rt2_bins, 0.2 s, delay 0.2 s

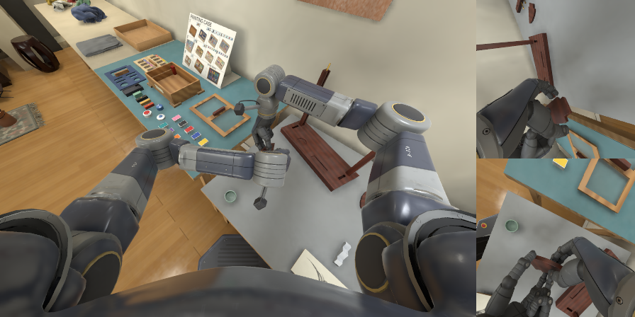R 439 -106 200, -63 -37 -69, 58 38 -73, 6, tips 15 35 124, 24 56 125, 7 56 125, -10 41 57, -21 40 52. L 406 -99 193, 70 33 -64, -6 91 40, 69, tips 15 -4 124, 24 -89 126, 6 -88 125, -10 -42 58, -22 -40 53. Base. Head 0 57. Camera 104 -1 674, 54 0 -84, 0 -100 0

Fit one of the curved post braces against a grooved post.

0 128 128 128 128 128 128 255 128 128 128 128 128 128 128 128 128 128 129 127 127 129 128 126 127 130 128 128 128 39 128 133 128 128 123 128 128 123 128 128 128 129 128 128 130 128 128 128 128 128
